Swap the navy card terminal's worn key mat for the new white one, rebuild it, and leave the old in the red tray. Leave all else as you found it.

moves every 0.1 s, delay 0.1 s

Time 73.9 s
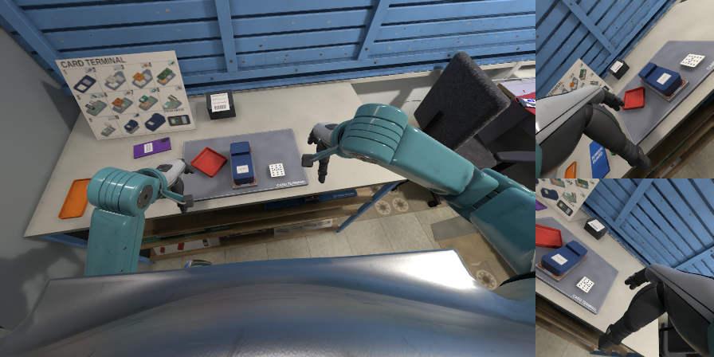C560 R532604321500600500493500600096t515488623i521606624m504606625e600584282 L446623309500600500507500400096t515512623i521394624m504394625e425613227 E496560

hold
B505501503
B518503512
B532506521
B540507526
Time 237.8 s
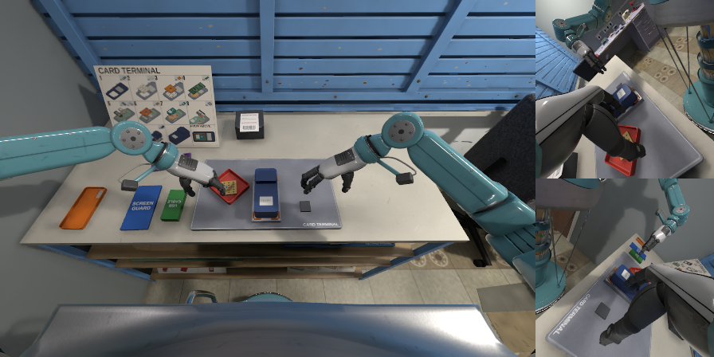C554 R541617320498600500400498499092t515493624i521600625m504600625e610584270 L459621319501600500400501499047t515496625i515411625m507457574e383552277 E500554

hold
hold
hold
hold
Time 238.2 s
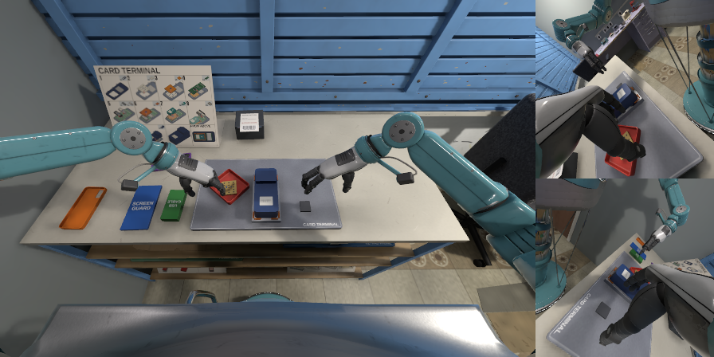C554 R541617320499600500400499499092t515493624i521600625m504600625e610584270 L459621319501600500400501499047t515496625i515411625m507457574e383552277 E500554

hold
hold
hold
hold
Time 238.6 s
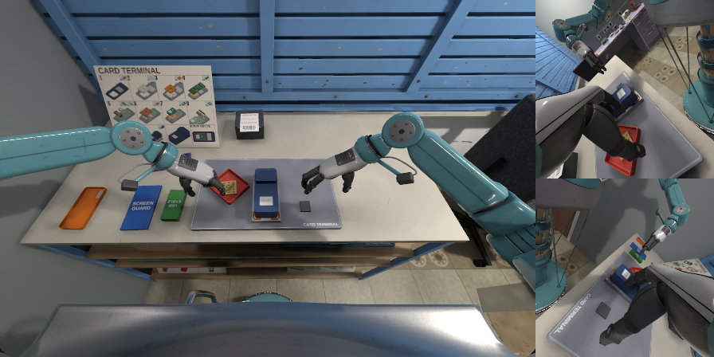C554 R541617320499600500400499499092t515493624i521600625m504600625e610584270 L459621319501600500400501499047t515496625i515411625m507457574e383552277 E500554

done
